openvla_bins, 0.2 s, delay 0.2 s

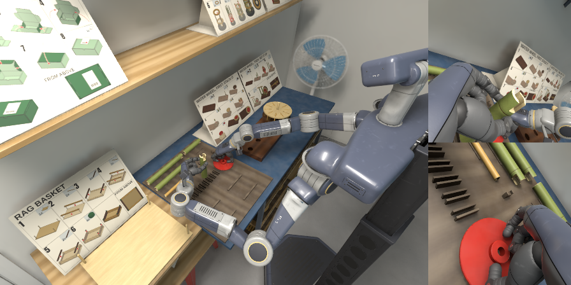R 47 108 1321, 3 74 68, -99 -7 11, 26, tips 16 19 107, 16 76 107, 7 43 74, -10 40 66, -21 39 59. L -50 82 1045, 72 -34 61, 69 47 -55, 12, tips 15 -29 124, 15 -66 125, 7 -45 63, -10 -43 56, -22 -42 51. Base. Camera 990, -2 -74 -67

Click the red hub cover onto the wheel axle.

128 128 128 128 128 128 53 129 132 128 128 125 128 128 128 128 128 128 128 128 128 128 128 128 128 128 128 128 0 128 128 128 128 128 128 128 128 128 128 128 128 128 128 128 128 128 128
